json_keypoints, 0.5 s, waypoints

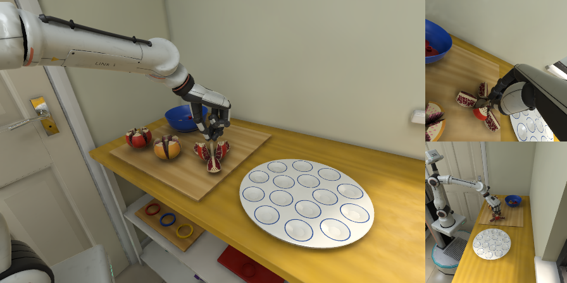R 588 221 115, -1 0 -100, 100 2 -1, 0, tips 22 58 177, 34 74 178, 9 74 178, -14 57 94, -30 55 85. Base. Camera 282 -365 452, 41 77 -48, 86 -51 -9
{"arm": {"points": [588.9, 220.4, 235.5, 578.1, 220.7, 115.5, 598.1, 221.1, 115.4], "thumb": [21.7, 58.4, 176.8], "index": [33.8, 74.2, 178.2], "middle": [8.9, 74.0, 178.2], "ring": [-14.0, 57.1, 94.1], "little": [-30.3, 55.2, 84.6]}, "base": [0.0, 0.0, 0.000]}

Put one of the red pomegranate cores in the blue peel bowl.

{"arm": {"points": [588.3, 222.2, 231.4, 578.3, 223.7, 111.4, 597.8, 219.1, 111.4], "thumb": [21.5, 61.8, 175.6], "index": [32.7, 71.4, 176.9], "middle": [8.9, 70.4, 176.4], "ring": [-13.9, 58.1, 86.0], "little": [-28.9, 57.0, 77.8]}, "base": [0.2, 0.2, 0.000]}
